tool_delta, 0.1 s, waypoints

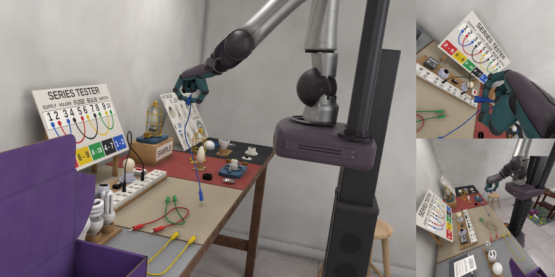R -42 159 1255, -7 95 31, -89 -20 41, 0, tips 17 35 106, 24 55 107, 7 45 63, -10 43 55, -22 42 50. Base. Camera 506, 2 21 98, 100 -9 0

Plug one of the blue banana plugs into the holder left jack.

R513530539479483470499t503511494i497490493m500500500r500499501l501499501 B500500500
